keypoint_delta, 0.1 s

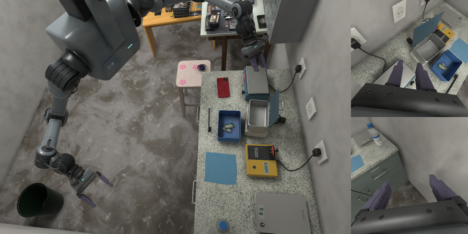R -479 934 171, 60 63 -50, -62 -3 -78, 94. L 282 894 754, 33 75 -57, -86 0 -50, 32. Base. Camera 1148, -14 86 49, 99 16 0

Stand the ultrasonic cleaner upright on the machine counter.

R500500500500499499499499499 L503497509495500499496500497
